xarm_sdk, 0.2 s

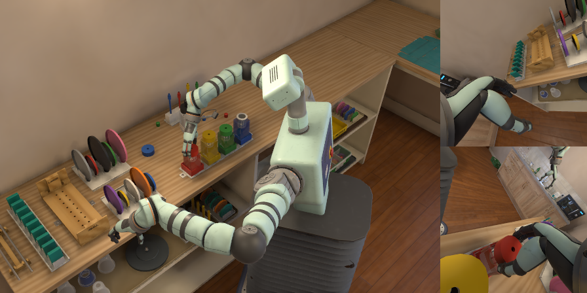R 474 -58 110, 0 0 -100, 9 100 0, 48, tips 12 9 105, 20 71 105, 5 70 105. L 484 464 201, 0 0 -100, -99 -14 0, 60, tips 13 -3 104, 20 -75 105, 6 -76 105. Base. Camera -23 1183 1361, 21 -70 -68, -96 -29 0
right.set_servo_cartesian([473.9, -58.4, 110.4, 180.0, 0.1, 174.7])
right.set_gripper_position(508)
right.move_thumb(12.4, 9.5, 104.6)
right.move_index(20.5, 70.8, 105.3)
right.move_middle(5.5, 69.9, 105.0)
left.set_servo_cartesian([484.4, 464.4, 201.3, 180.0, -0.1, -82.2])
left.set_gripper_position(634)
left.move_thumb(12.9, -2.7, 104.4)
left.move_index(20.4, -75.0, 105.4)
left.move_middle(5.6, -75.8, 105.4)
base.move(0.0, 0.0, 0.0)

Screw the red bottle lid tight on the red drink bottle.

right.set_servo_cartesian([473.3, -57.4, 110.3, 180.0, 0.2, 150.9])
right.set_gripper_position(348)
right.move_thumb(14.4, 28.9, 101.7)
right.move_index(19.3, 60.1, 104.4)
right.move_middle(5.4, 61.4, 103.2)
left.set_servo_cartesian([484.5, 464.7, 201.0, 179.9, -0.1, -82.2])
left.set_gripper_position(636)
left.move_thumb(12.9, -2.4, 104.5)
left.move_index(20.4, -75.2, 105.4)
left.move_middle(5.5, -76.3, 105.4)
base.move(0.1, 0.2, 0.0)
